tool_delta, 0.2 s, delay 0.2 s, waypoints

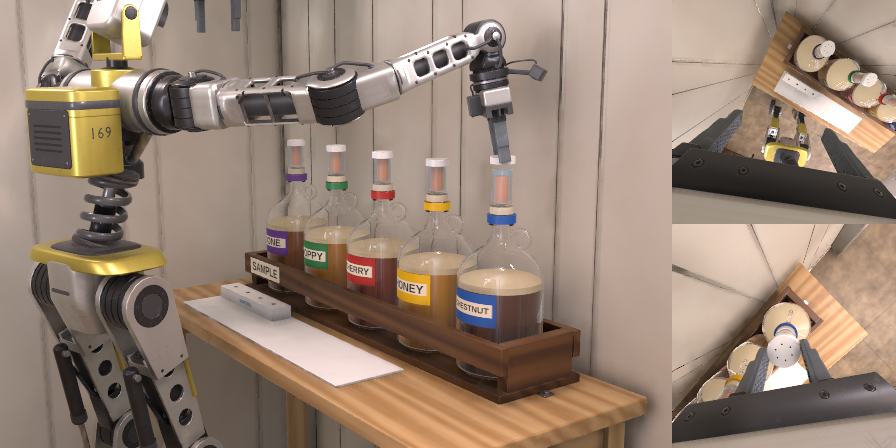R 296 171 1591, 17 98 0, -2 0 -100, 44. L -280 -82 2163, -1 100 0, 77 0 -64, 110. Base. Camera 589, 0 18 98, 100 1 0

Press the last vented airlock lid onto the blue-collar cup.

R498500511500500500490 L500501500500500500500 B499500500
